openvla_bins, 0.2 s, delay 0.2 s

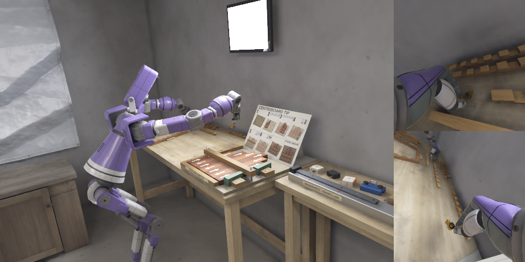R 243 -43 2018, 10 95 29, 16 -30 94, 0, tips 15 40 125, 16 54 125, 7 45 64, -10 42 57. L -56 -61 2636, 10 95 28, -47 29 -83, 7, tips 15 -31 124, 15 -63 126, 7 -44 75, -10 -40 66. Base. Camera 703, -10 -95 -28

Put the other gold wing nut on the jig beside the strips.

128 128 128 128 128 128 0 128 128 128 128 128 128 128 128 128 128 128 128 128 128 128 128 128 128 0 128 125 128 128 131 128 128 128 128 128 128 128 128 128 128
